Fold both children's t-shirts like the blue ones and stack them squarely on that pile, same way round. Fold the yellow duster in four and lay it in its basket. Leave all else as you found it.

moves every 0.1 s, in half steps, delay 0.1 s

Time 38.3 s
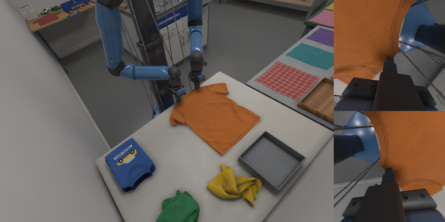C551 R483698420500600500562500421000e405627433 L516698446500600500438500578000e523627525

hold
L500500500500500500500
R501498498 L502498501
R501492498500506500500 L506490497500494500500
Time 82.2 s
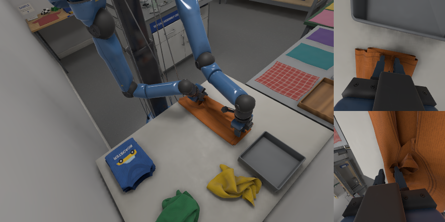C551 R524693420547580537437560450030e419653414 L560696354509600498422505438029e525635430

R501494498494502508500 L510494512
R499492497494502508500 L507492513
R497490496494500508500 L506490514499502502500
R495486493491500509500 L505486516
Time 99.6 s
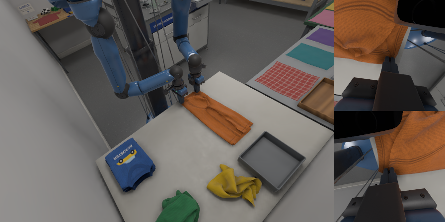C551 R488698419503600496562495422005e408652413 L515699439504600496438505578003e496644520

hold
L502504501
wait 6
L502506501
hold
hold
hold
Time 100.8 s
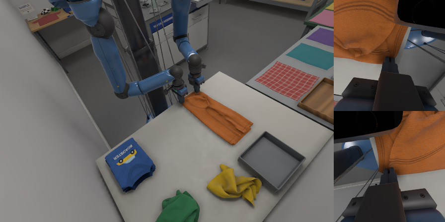C551 R488698419503600496562495422005e408652413 L515699439504600496438506578003e496644520

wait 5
R505492496498500499500 L504494497500500500500
R506480492 L506482492498500499500
R511468488496502498500 L511468488496500498500
R513460484493502496500 L515458485496500495500
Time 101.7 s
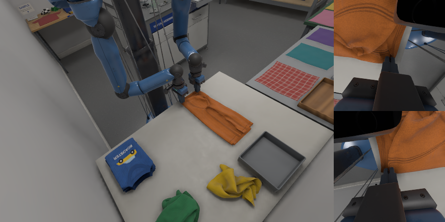C551 R489695418504600495562494422004e409652413 L516696438504600495438507578003e496644519

R516456481492500494500 L517456480494500495500
R521454477492500494500 L519456476492500494500
R523456474492500494500 L523456474490500493500
R525458470490500493500 L526456471491500491500
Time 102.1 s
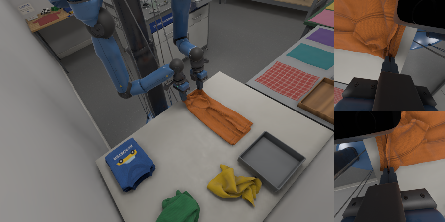C551 R493685413508599489561486422004e412653413 L520686433508599489439514578003e496645515

R527460469489500492500 L527460469491500491500
R528460467489500492500 L528462467489500490500
R529462466489500492500 L529462466489500492500
R529464466489500490500 L529464466489500492500
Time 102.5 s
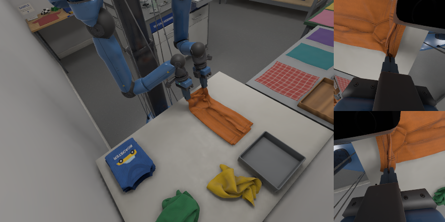C551 R499676406514597481560477423004e418653414 L526677426515597482440524576003e496648510

R529466466488500489500 L529466466489500490500
R530466464487500491500 L530466464488500489500
R533468463489500492500 L531468462488500489500
R533472463489500490500 L533472463489500490500
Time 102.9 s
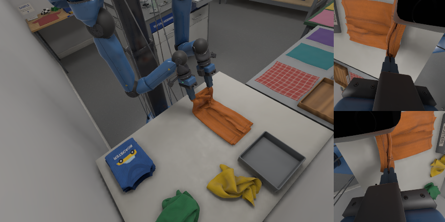C551 R506669398521594473558466426004e423653414 L532669418521594473442535574003e498650502

R534478461489500490500 L534476461491500491500
R535482459490500493500 L535480459490500493500
R536484458493500496500 L536484458492500494500
R536486458496500495500 L536486458496500495500
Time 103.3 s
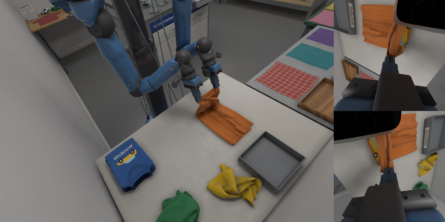C551 R513664389527590466556457429004e429653413 L540664409527590466444543571003e500652494

R536488458496500495500 L538490457497500496500
R537492456 L538494457496500498500
R536498458500500500500 L536498458500500500500
R535504459503500504500 L535504459504500502500
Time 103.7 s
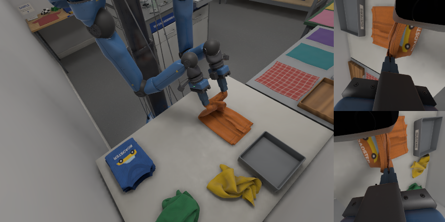C551 R521662379528589464555455430004e436651411 L548662399528589464445545570003e504653483

R535514459506500505500 L535512459506500505500
R535522459508500506500 L535520459508500506500
R534526461508500506500 L535526459508500506500
R534528461508500506500 L532528460508500506500
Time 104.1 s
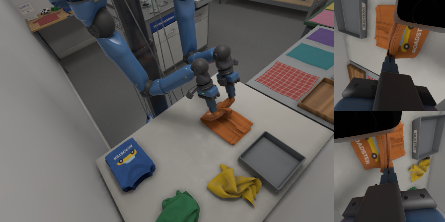C551 R529666369524592469557461428004e445649407 L556666389524592469443539572003e510652471

R533528463510500507500 L531528462508500506500
R530528464510500507500 L532530465510500507500
R530530464510500507500 L531532467511500510500
R529534466511500508500 L529532466511500510500
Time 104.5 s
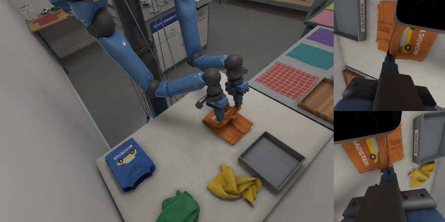C551 R536672361519595476559470425004e454645402 L563673381519595477441530575003e516650460

R528536467511500510500 L529534466511500508500
R527536469511500510500 L527538466511500508500
R525538470511500508500 L525540470511500508500
R524540472511500508500 L523540474511500510500
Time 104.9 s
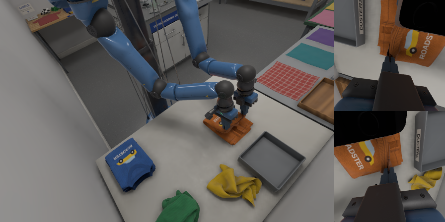C551 R542681353511598485561481423004e463640395 L569681373512598486439519577003e522646449

R521542477511500510500 L520540479511500510500
R518538482511500508500 L519538481510500507500
R512532486508500506500 L515532485508500506500
R508524489504500505500 L509522491506500505500
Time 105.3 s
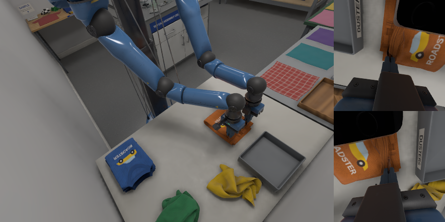C551 R547690348505600494561492421004e472632388 L573690368505600494438508578003e529640441

R505512496504500502500 L504512497
hold
hold
L500498500
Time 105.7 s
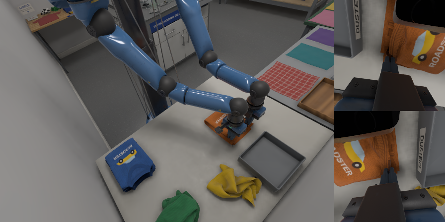C551 R547692347503600496562495421004e475629386 L574693367503600496438505578003e531638438

hold
hold
hold
hold
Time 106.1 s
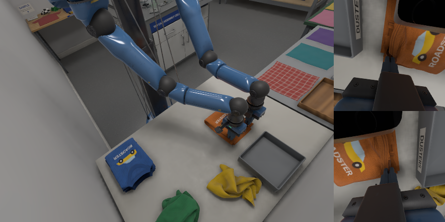C551 R547692347503600496562495421004e474629386 L574693367503600496438505578003e531638438

hold
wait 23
R499498502500500500511 L497498501500500500512
R498496504500500500526 L496494503500500500527
R496494503 L498494504
